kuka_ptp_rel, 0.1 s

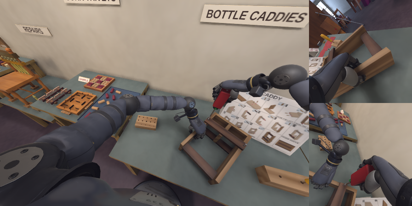R joints 83 51 -74 99 91 -60 -6, 574 -156 309, 4 5 -100, 60 79 6, 32, tips -6 22 121, 22 65 124, 6 73 125, -12 70 122, -27 68 109. L joints 67 6 -88 66 104 -63 -74, 478 -101 74, 4 -3 -100, 53 85 0, 13, tips 15 -32 124, 21 -59 126, 4 -60 126, -13 -60 122, -28 -60 109. Torso joints 761. Base. Head 20 47. Camera 126 26 672, 64 23 -73, 34 -94 0

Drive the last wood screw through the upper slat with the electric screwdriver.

R: PTP_REL {A1 -0.01, A2 0.03, A3 0.03, A4 -0.09, A5 0.07, A6 -0.03, A7 -0.13}
R: GRIP(16.7)
L: GRIP(0.0)
